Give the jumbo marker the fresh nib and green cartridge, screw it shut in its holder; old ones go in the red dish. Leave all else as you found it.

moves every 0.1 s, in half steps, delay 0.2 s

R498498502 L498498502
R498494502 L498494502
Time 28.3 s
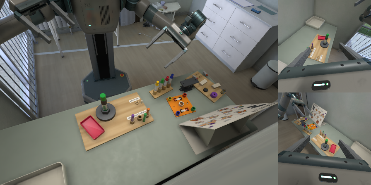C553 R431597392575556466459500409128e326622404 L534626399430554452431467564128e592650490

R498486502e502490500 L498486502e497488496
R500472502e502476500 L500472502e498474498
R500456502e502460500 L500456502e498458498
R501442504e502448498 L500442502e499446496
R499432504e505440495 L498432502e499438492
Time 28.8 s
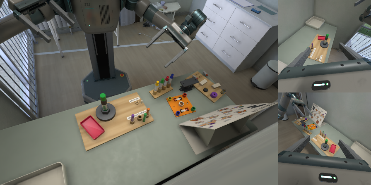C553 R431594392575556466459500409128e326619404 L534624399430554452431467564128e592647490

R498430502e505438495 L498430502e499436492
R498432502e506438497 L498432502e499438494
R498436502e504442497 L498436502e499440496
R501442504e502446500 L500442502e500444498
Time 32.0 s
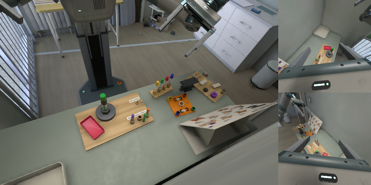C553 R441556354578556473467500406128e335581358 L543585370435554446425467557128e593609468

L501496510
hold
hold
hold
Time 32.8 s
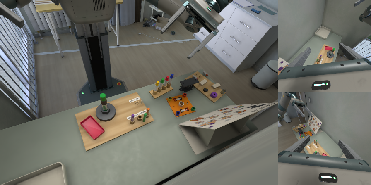C553 R442556353578556473467500405128e336581356 L544585370435554446425466557128e593609466

hold
hold
hold
hold
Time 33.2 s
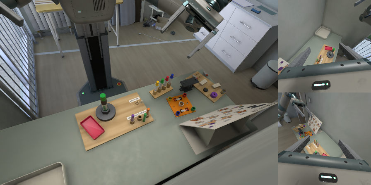C553 R442556354578556473467500405128e336581356 L544585370435554446425467557128e593609466

R500508502 L490504501495506493500
R502518502500500498460 L480512503490514483460
R506540497500498498460 L462528499479528464460
R511562492499496496460 L445544495469542450460
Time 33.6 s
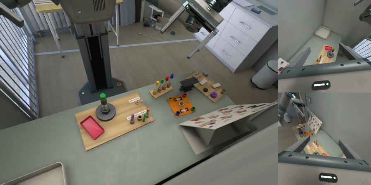C553 R442557354578556473467500405126e336582356 L543586370435555447425470560110e593609466

R515590490499496494460 L427558494461558433464
R520610487499494492500 L414568493455570423500
R522624487499494492500 L406572492455580419500
R524632487499494492500 L404576493455586419500
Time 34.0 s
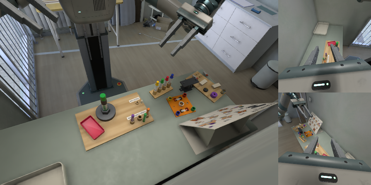C553 R445569352580554475469501405055e332593360 L533594369441565452441506581052e590610459

R524634487499494492500 L406574492457592421500
R525636489499494492500 L406576494462596424500
R523636493499494492500 L408576494466600428500
R520636499497496494500 L406580494468602430500
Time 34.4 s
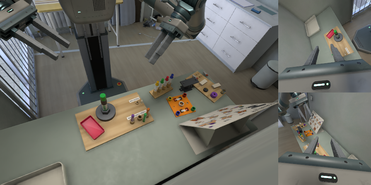C553 R449591349584550477473502404055e327611369 L518607367452579461497542591052e584610447

R517636508497496494500 L408582494473606433500
R512636517497496494500 L409588496475608437500
R509638525 L409592496482612442500
R506638529499496496500 L408594494487614445500
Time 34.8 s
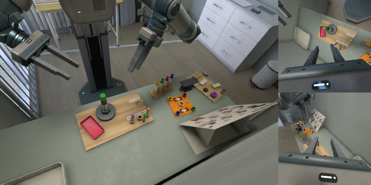C553 R452613349586547479476501403055e324625381 L503621366465590472561544566052e576608433

R505638534 L406594494491618449500e440452417
R505636536497498496500 L408596494494620452500e438440417
R505636538497498496500 L411596496498620456500
R505638538497498496500 L415596497503620461500
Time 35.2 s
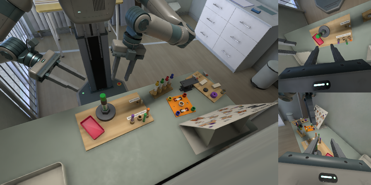C553 R453635354587545481478501403055e320636395 L487636364480597485597522509052e565603420

R505638536498496498500 L419586497506612467500
R505638536498496498500e496532561 L427576496508600473500e408468432
R507634535e499528553 L445556497507578479500e426466447
R505630536500498498500 L462540499506554485500e447472463
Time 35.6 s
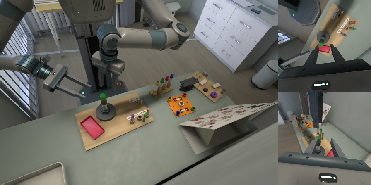C553 R454658359589542482480501402055e319644408 L474651363494600496586504449052e550599408

R504616532500498498500 L480520501503532494500
R506598527498498498500
R503572520 L500500502
R502548514 L501500504500500500500
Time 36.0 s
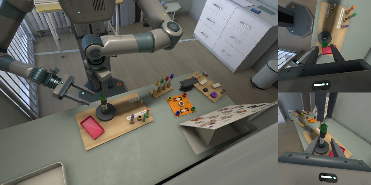C553 R454678364590541483481500402055e319647414 L469656363500600500571500430052e544595403

R501526510500500500500
R501512506 L500498502
hold
hold
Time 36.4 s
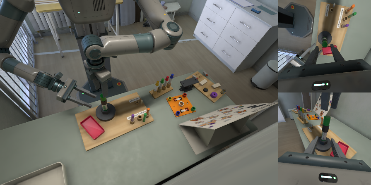C553 R455684365590541483481500402055e319648416 L469657363500600500571500430052e543595403

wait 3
R503496504 L501498506
R503494504 L501496506
hold
hold
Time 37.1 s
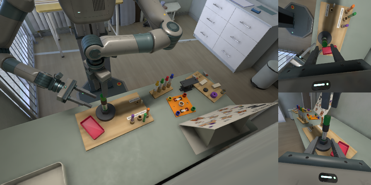C553 R455684365590541483481500402055e319649416 L469656363500600500571500430052e543595403

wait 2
R510502501 L503508504
R522506499500498500500 L504520503
R540512497 L504540503498500500500
R556516493 L504554501
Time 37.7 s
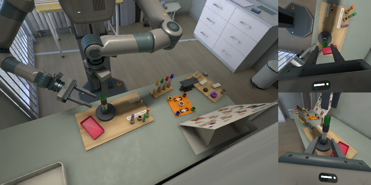C553 R455684365590541483481500402055e320649416 L469657363500600500571500430052e544596403

R565520491 L504562501
R565522491 L502560502
R559522492 L503548504
R552520493 L501536504
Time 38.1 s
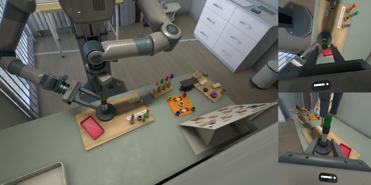C553 R464687364590541484482500402055e329656415 L469665363500600500571500430052e544601404

R540514495
R528510496
R516506500
hold
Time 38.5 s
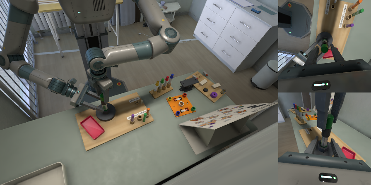C553 R472690363590540484482500402055e337660414 L469671363500600500571500430052e543603405

hold
R501498504500500500460 L500498502500500500460
R501498504500500500460 L500498502500500500460
R500498502500500500460 L500498502500500500460
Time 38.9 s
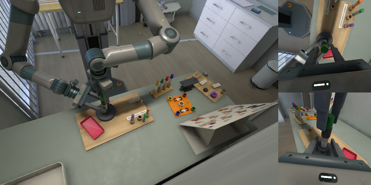C553 R473691362590541484482500402055e338661414 L469671363500600500571500430052e543603405

R500498502500500500474 L500498502500500500490
L502498502500500500490
L502498502500500500490
hold
hold
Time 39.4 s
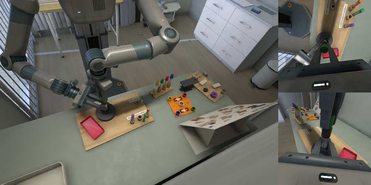C553 R473691362590541484482501402025e338661414 L469671363500600500571500430028e543603405

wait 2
L501498504500456500500
L501498504500412500500e495526507
L501498504500376500500
L501498504500362500500
L501498504500358500500e489540512
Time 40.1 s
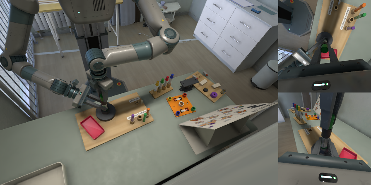C553 R473691362590541484483500401025e338660414 L469671363500600500587500451028e543606406

R500498502500500500500 L501498504500356500500
L502498502500358500500
L502498502500358500500e483544512
L500498502500358500500
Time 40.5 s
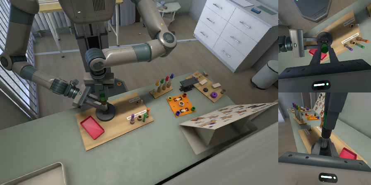C553 R473691362590541484482500402025e338660414 L469671363500600500596500526028e541612407

L501498504500356500500
L501498504500356500500e478548515
L501498504500356500500
L501498504500358500500
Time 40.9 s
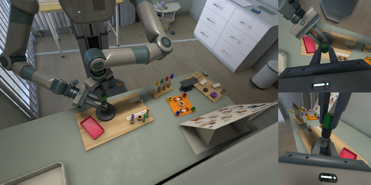C553 R473691362590541484483500402025e338660414 L469671363500600500540499592028e538619409

L501498504500358500500e470552518
L500498502500358500500
L500498502500358500500
L502498502500362500500
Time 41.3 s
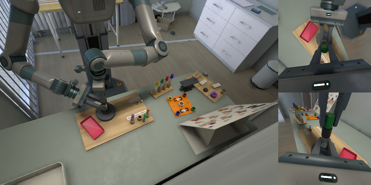C553 R473691362590541484483500402025e338660414 L469671363500600501472499596028e534627412

L503498504500366500500e479526511
L503498504500368500500e495508505
L501498504500370500500e498502502
L500498502500370500500e500500500
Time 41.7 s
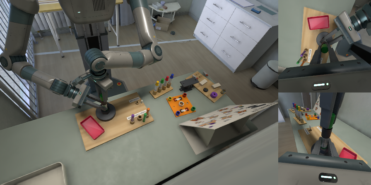C553 R473691362590541484483500402025e338660414 L469671363500600501413499550028e530633415

L500496502500370498500
L500496502500368498500e488512504
L500496502500364500500e490510503
R503498504 L503496504500360500500e498504502
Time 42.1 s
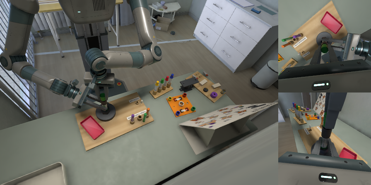C553 R473691362590541484483500402025e338660414 L469671363500600500404500471028e529634415

L503496504500358500500e500500500
L503496504500358500500e500498500
L500498502500358500500e500498498
R500498502 L500498502500378500500e500498498
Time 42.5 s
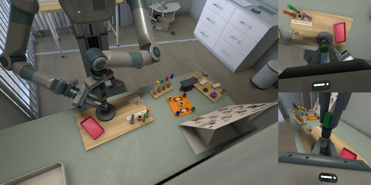C553 R473691362590541484483500402025e338660414 L469670363499600500452500412028e529635415

L500498502500418500500
hold
hold
hold
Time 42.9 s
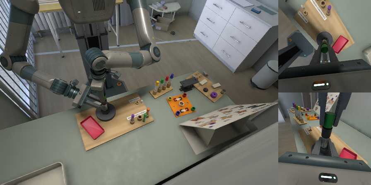C553 R473691362590541484483500402025e338660414 L469670363500600500502500400028e529635415

hold
L500498502500500500511
hold
L500498502500506500500
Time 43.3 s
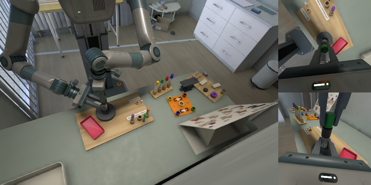C553 R473691362590541484483500402025e338660414 L469670363499600500505500400039e528635415

L500496502498542500500e539448479
L500496502498586500500e573392460
L503496504500622500500e586356450
L505498505502640500500
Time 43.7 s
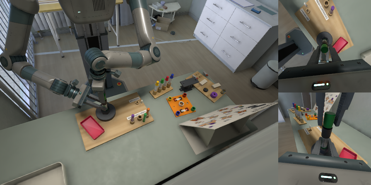C553 R473691362590541484483500402025e338660414 L469670363500600499487499401039e533629413

L505500505502646502500
L503498504500648502500
L503498504500648502500
L501496504500648502500
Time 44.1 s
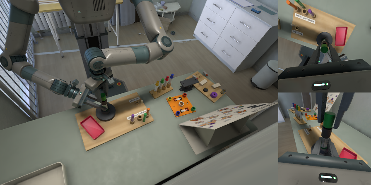C553 R473691362590541484483500402025e338660414 L469670363500600500421500439039e541612407

L503498504500650500500
L500498502500650500500
L502498502500648500500
L500498502500648500500
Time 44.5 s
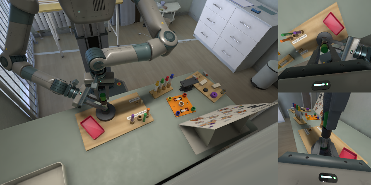C553 R473691362590541484483500402025e338660414 L469670363500600500400500507039e543605405

L501498504500648502500
L501498504500648500500
L501498504500648502500
L502498502500648500500
